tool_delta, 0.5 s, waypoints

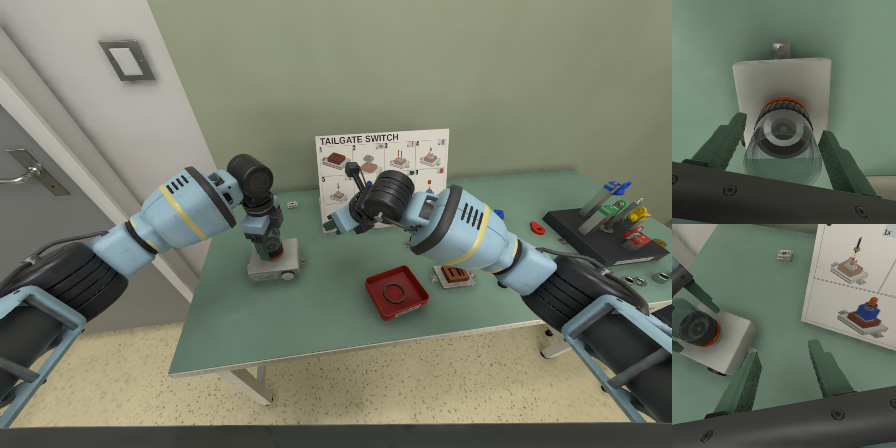R 2 404 417, -42 75 50, 76 0 65, 50. L -174 468 398, 0 100 -1, 14 1 99, 76. Base. Camera 564, 0 71 71, 100 0 0

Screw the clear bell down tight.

R500500500 L500500500500500489441 B500500500
